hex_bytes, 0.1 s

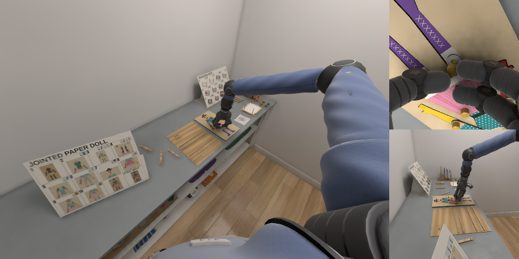R 207 705 767, 0 98 18, -100 1 -5, 3, tips 0 -15 159, 15 12 161, -15 9 159. Base. Camera 727, 0 69 72, 100 0 0

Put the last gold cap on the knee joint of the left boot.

81380780A800800800FFF800800800800800800800800800800800800
